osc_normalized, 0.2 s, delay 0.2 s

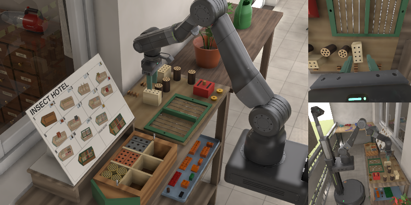R 606 -165 961, 0 1 -100, -3 100 1, 44. Base. Camera -94 1282 1995, 35 -74 -58, -90 -43 0

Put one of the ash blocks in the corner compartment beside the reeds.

[-0.002, 0.002, -0.002, -0.004, 0.001, 0.001, 0.20, 0.000, 0.000, 0.000]
